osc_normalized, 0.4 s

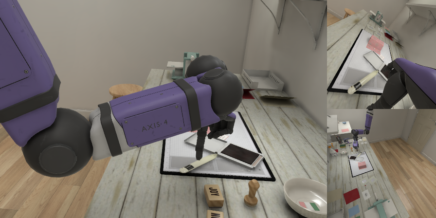R 431 -208 94, 0 0 -100, 100 0 0, 65, tips 15 -10 122, 16 103 119, 6 36 87, -9 32 78, -18 32 71. Base. Camera -155 -371 434, 83 41 -39, 46 -89 4

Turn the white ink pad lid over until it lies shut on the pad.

[0.000, 0.001, -0.083, 0.000, 0.000, 0.000, -0.40, 0.000, 0.000, 0.000, 0.000, 0.000, 0.000, 0.000, 0.000, 0.000, 0.000, 0.000, 0.000, 0.000, 0.000, 0.000, 0.000, 0.000, 0.000]
